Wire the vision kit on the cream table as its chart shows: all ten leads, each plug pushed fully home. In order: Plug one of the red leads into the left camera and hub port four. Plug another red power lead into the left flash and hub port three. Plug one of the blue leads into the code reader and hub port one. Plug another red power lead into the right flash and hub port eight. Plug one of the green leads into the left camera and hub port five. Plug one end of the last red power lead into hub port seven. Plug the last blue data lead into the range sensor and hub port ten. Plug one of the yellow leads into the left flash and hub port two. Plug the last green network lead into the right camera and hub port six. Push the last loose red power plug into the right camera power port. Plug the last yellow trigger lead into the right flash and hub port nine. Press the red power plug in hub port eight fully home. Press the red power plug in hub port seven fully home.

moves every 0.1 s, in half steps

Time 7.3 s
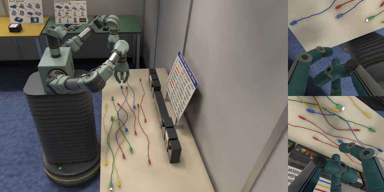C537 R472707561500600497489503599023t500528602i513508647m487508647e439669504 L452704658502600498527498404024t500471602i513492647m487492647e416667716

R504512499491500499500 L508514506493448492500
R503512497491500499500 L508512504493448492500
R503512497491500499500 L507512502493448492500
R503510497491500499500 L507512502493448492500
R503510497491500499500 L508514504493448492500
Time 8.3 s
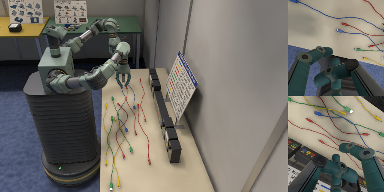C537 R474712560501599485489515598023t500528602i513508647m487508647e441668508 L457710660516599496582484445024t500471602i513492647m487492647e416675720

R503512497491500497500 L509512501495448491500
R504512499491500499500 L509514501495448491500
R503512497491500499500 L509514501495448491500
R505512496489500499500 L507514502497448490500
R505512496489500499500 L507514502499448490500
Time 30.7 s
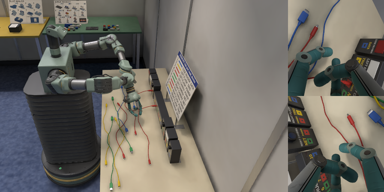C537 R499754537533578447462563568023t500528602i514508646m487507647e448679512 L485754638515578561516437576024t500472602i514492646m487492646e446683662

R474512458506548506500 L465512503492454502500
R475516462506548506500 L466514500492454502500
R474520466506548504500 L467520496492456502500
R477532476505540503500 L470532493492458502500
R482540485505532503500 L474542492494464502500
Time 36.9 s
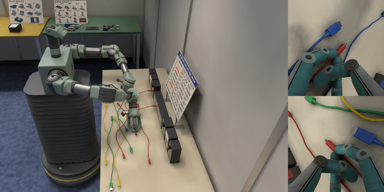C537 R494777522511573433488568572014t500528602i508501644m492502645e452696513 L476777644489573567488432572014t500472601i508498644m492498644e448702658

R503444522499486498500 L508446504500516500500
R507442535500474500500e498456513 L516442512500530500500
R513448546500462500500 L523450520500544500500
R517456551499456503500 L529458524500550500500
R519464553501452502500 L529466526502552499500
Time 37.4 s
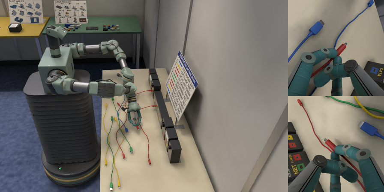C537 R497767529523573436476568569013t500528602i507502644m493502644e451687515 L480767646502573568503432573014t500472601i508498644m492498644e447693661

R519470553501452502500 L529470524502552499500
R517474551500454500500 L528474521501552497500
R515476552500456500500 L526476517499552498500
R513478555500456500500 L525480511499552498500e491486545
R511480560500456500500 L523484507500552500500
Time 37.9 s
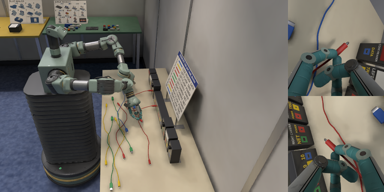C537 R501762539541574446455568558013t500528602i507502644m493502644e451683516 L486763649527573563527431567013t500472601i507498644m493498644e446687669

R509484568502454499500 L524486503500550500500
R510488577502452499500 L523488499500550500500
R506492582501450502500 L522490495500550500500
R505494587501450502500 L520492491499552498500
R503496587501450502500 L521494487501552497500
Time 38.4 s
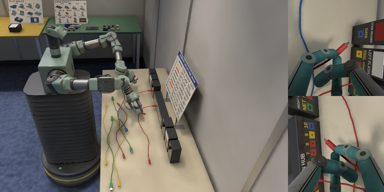C537 R504761554555574462438567541013t500528602i507502644m493502644e451682518 L492761648546573551549431554013t500472601i507498644m493498644e444685677

R504496589502450499500 L520496485501552497500
R504498591502450499500e509504522 L520498483502552499500
R504498591502450499500 L520500483500552500500
R507500586500452500500 L522502483500552500500
R511504580501454502500 L524506484500550500500
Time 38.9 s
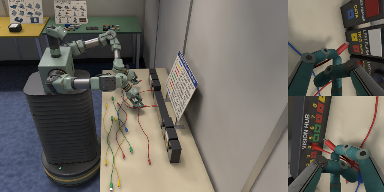C537 R505761570564575481428567521013t500528602i507502644m493502644e453683522 L496761645560572534563431535013t500472601i507498644m493498644e442685685

R519512572501456502500 L532512483499550498500
R528520562501458502500 L539520483499550498500
R537528551502464499500 L549528488499544498500
R549530541502472499500 L556532492500534500500
R549528528502482499500 L554530499500520500500
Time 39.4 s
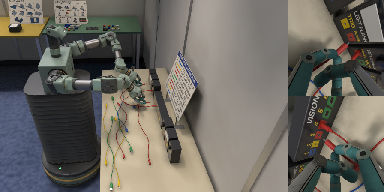C537 R512765584566575501425566499013t500528602i507502644m493502644e455689524 L505765641569572511571430512013t500472601i507498644m493498644e440692693

R545522517 L549524501
R530512507 L530514503
hold
hold
hold
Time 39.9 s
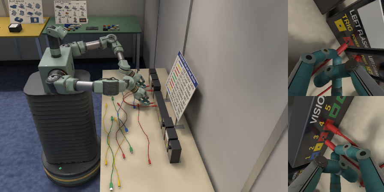C537 R518768587566575504425566496013t500528602i507502644m493502644e456693525 L512769641569572508572431509013t500472601i507498644m493498644e441696692

R497498499
hold
hold
hold
R497498499
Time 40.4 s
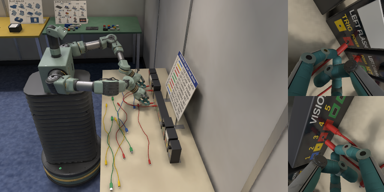C537 R518768587566575504425566496013t500528602i507502644m493502644e456693525 L512769641569572508571431509013t500472601i507498644m493498644e441696692

hold
R499498498
hold
hold
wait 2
L498494501499502511500
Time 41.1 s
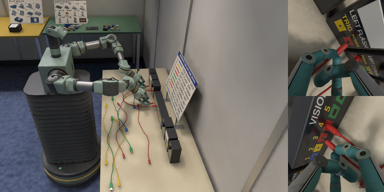C537 R518769586566575504425566496013t500528602i507502644m493502644e456693525 L512769641569572508571431509013t500472601i507498644m493498644e441696692

L498492501499506521500
L498488501497506530500
L496490499497508530500e501482491
L496492499497506524500
hold
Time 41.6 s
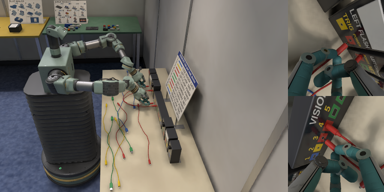C537 R518769586566575504425566496013t500528602i507502644m493502644e456693525 L512768641558581506581442507013t500472601i507498644m493498644e441693692

hold
hold
hold
hold
R496500501 L498498501
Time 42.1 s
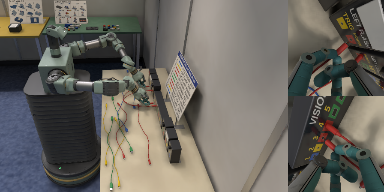C537 R518768586566575504425566496013t500528602i507502644m493502644e456693525 L511768641554584504584445506013t500472601i507498644m493498644e441692692

R494504502 L500500500
L501500502
R499502503 L503500501
R503498501 L505498503
R507498502e504502511 L507496502
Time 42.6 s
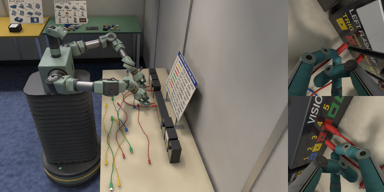C537 R518769587566575504425566496013t500528602i507502644m493502644e456694525 L512768641554584504584446506013t500472601i507498644m493498644e441693692

R509496501 L509496501
R508496499498500501500 L507496502
R506492500498498507500 L504496501
R506490498497494516500 L502496499500498500500
R505484496497492522500 L502494499
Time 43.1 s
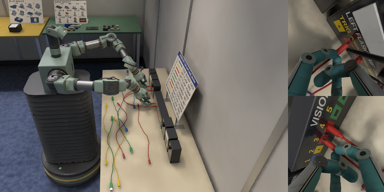C537 R520769587563577503423564495013t500528602i507502644m493502644e456692527 L514768641554584504584446506013t500472601i507498644m493498644e441693691

R503482497497490524500 L500494500500496500500
R503484497499492517500
R502490499 L500494500
R504494501 L504494501
R506496500 L507494502
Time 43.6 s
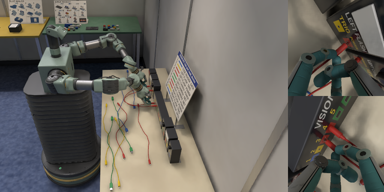C537 R521767586554584506417555490013t500528602i507502644m493503644e456690526 L514768641554584505584446508013t500472601i507497644m493497644e441693690

R511496501 L511494503
R513496502 L514496504
hold
L511496503499500498500t500500501
R506498500 Li491507494m510506494
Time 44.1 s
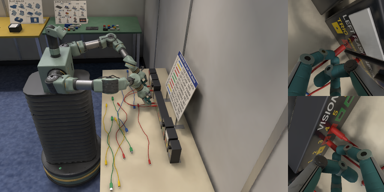C537 R522767586554584506417554490015t500528602i508505645m493505645e456691527 L515767641554584505584446508016t500472602i507493645m493493645e442693690

Lt500500499
hold
hold
hold
R511496501 L501498502
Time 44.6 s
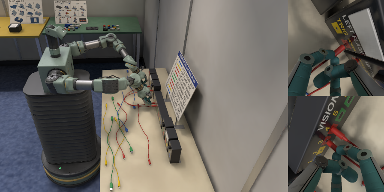C537 R522767586554584506416554490015t500528602i508505645m493506645e456691527 L515767641553584505584446508016t500472601i507493645m493493645e442693690

R517496501 L494498500
R524494503 L487498500
R528492502t500500499 L483500499
R530490503i489493493m510492494 L480500498
R532490502i489490492m509489493 L480502498
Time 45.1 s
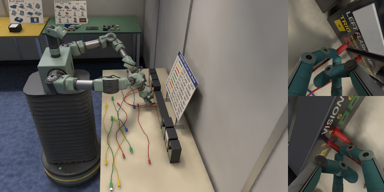C537 R524766587553585505416553490022t500528601i509512647m492512646e457691528 L513767641554584505583445508013t500472601i508498644m493498644e441693691

Rt500500501i488490493m510489493 L485500499
L487500500
Ri490493494 L491500499
hold
R494494500
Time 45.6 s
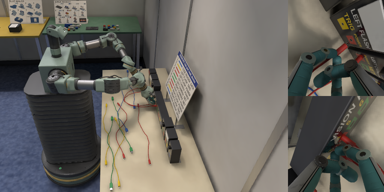C537 R528766587554584506417555490011t500528603i506503644m494501643e457692530 L511768641554584505583446508013t500472601i508499644m493498644e441692692

Rt500500499
Rt500500498
hold
hold
hold
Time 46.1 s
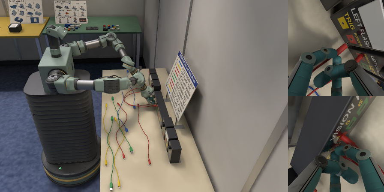C537 R528766587554584506417555490011t500528601i506503644m494501643e457692530 L511768641554584505583446508013t500472601i508499644m493498644e441692692

Rt500500501 L497498499
Rt500500502
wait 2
L504500501
Rt500500499 L509502503
Rt500500498 L511502503
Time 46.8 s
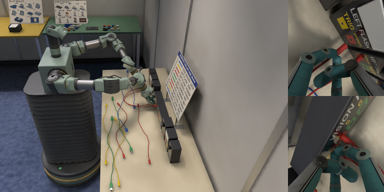C537 R528766587555584506417555490011t500528602i506503644m494501643e457692529 L512768641554584505583446508013t500472601i508499644m493498644e441693691

L511500503
L509498501
L507498502
Rt500500501 L506496500500498500500
Rt500500502 L504492499500494500500
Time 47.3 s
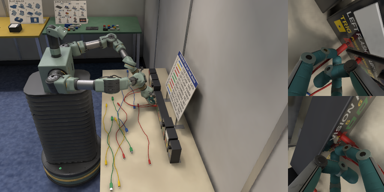C537 R528766587554584506417555490011t500528601i506503644m494501643e457692529 L514769641554584505584446508013t500472601i508498644m493498644e441694690

L506490498
L508490499
L513492502
Rt500500499 L514494504
Rt500500498
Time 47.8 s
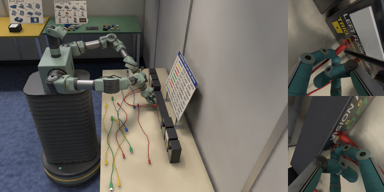C537 R528766587555584506417555490011t500528602i506503644m494501643e457692530 L515768641553584507584446510014t500472601i508496645m493496644e442693689

L509496503
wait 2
Rt500500501
Rt500500502
L509494501
L514492504
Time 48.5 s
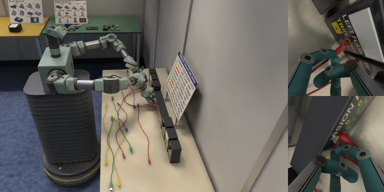C537 R528766587555584506417555490011t500528602i506503644m494501643e457692530 L516768641553584506584446510015t500472601i508495645m493495645e442694689

L520488504
Rt500500499 L527488506
Rt500500498 L529490505
L532490509
L532492507
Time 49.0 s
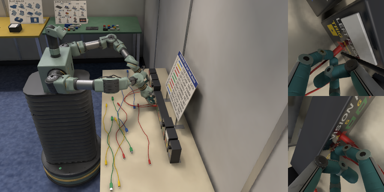C537 R528766587555584506417555490011t500528601i506503644m494501643e457692530 L518766641553585506584447510020t500472601i508491645m491490646e443694687

hold
Rt500500501
Rt500500502 L516498505
Lm509507494
hold
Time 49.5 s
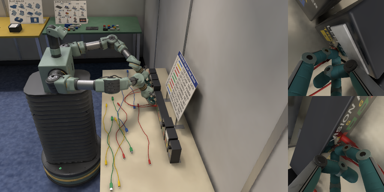C537 R528766587554584506417555490011t500528602i506503644m494501643e457692530 L522766642554584506584446510011t500471600i506500643m495498643e443694686

R494494500500500500500 Lt500503498
Rt500500498 Lt500505500
Lt500506501i507492504m492494504
Lt500505500
Lt500503500
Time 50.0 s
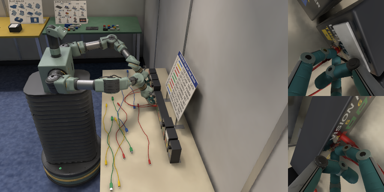C537 R528766587554584506417555490011t500528601i505503644m494501643e457692530 L521766642554584506583445510014t500476598i509496645m491495645e443694687

Lt500501499m492495503
Rt500500501 Lt500499495m497498501
Rt500500502 Lt500498492m499500500
Lt500498491
hold
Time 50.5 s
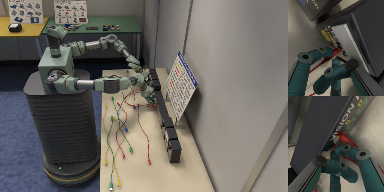C537 R528766587554584506417554490011t500528602i505503644m494501643e457692530 L522766642554584507583445510022t500475590i513493646m486492647e443694687

Lt500498501
Rt500500499 Lt500498509m501500500
Rt500500498 Lt500498511
Lt500499510
Lt500499507
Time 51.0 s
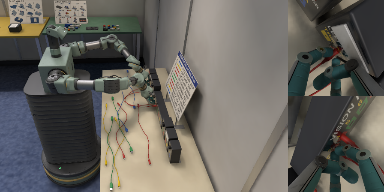C537 R528766587554584506417555490011t500528601i505503644m494501643e457692530 L522766642554584507583446510023t500471600i513493646m487492647e443694687

Lt500500506
Rt500500501 Lt500501506
Rt500500502 L491494499499500498500t500502506
L477488499500500494500t500502503
L461486496502500487500t500501498
L448490496504502480500t500499497
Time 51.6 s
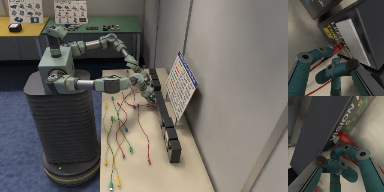C537 R528766587554584506417554490011t500528603i505503644m494501643e457692530 L520765642556582507582443510022t500473606i513493646m487492647e442693688

Rt500500499 L445494493503502476500t500499497
Rt500500498 L449496493503502476500e493496517
L460498494502502480500t500499499e495496510
hold
hold
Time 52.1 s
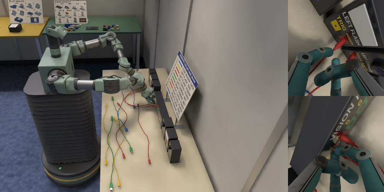C537 R528766587554584506417554490011t500528601i505503644m494501643e457692530 L511764641568573507573432508023t500472603i513493646m487492647e440691692

Rt500500501
Rt500500502
hold
Ri508505503m492507504
hold
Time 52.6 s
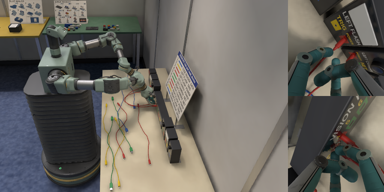C537 R528766587554584506417554490012t500528603i506503644m494501643e457692530 L511764641568573507573432508023t500471602i513493646m487492647e440691692

Rt500500499
Rt500500498m495505502
Rm498502500
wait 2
Rt500500501m501499500
Rt500500502
hold
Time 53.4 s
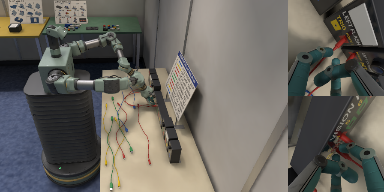C537 R528766587554584506417554490023t500528602i513508646m487508647e457692530 L511764640568573507573432507023t500471602i513493646m487492647e440691692

hold
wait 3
R496496501
hold
hold
hold
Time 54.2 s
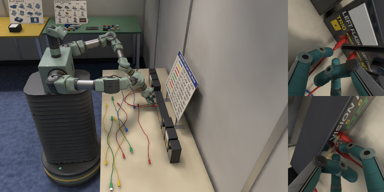C537 R528766587554584506417554490023t500528603i513508646m487508647e457692530 L511764640568573507573432508023t500471602i513493646m487492647e440691692

R483490499501500496500
R470486497501500491500
R455484496501500483500e493486479
R448488496503500476500e492488475
R449494498503500476500
